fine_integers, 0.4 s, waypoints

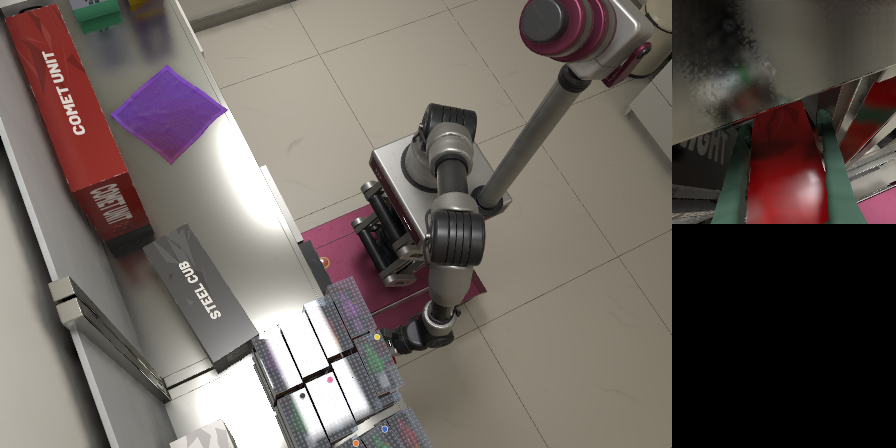R 476 353 252, 81 -17 -56, -20 -98 1, 96. Camera 764 551 1837, -26 -31 -91, -89 45 10
47621,35279,25220,26735,-2613,14284,9569

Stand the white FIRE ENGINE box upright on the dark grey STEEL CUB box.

47769,35311,25189,26738,-2601,14309,7966
